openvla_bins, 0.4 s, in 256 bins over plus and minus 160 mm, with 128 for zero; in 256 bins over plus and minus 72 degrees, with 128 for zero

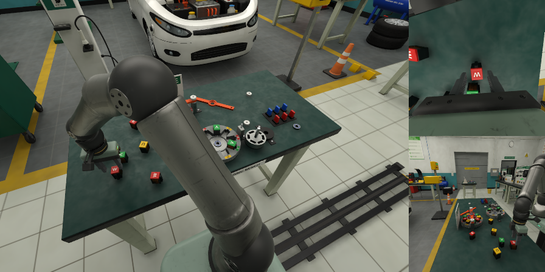R -356 121 690, 0 66 76, -97 19 -17, 48. Camera 671, 0 -66 -76

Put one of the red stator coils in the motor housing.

129 142 145 128 128 128 111
